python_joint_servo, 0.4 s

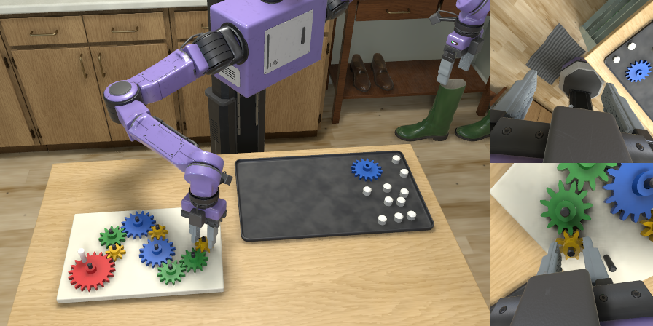R joints 137 97 44 99 -68 -107 102, 425 -564 918, 6 -13 -99, -89 -45 0, 33. L joints 147 20 30 78 -3 -96 53, 556 211 1125, 0 0 -100, 0 -100 0, 94. Torso joints 731. Base. Camera 1094 -1007 1912, -55 48 -68, 66 75 -1
right.servo_j([2.384, 1.688, 0.762, 1.735, -1.195, -1.861, 1.784])
right.gripper.move(0.033)
left.servo_j([2.560, 0.347, 0.528, 1.368, -0.048, -1.683, 0.923])
left.gripper.move(0.094)
torso.move(0.731)
base.move(0.000, 0.000, 0.000)

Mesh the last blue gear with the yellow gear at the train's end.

right.servo_j([2.413, 1.633, 0.844, 1.805, -1.029, -2.034, 1.966])
right.gripper.move(0.036)
left.servo_j([2.560, 0.348, 0.528, 1.368, -0.049, -1.683, 0.922])
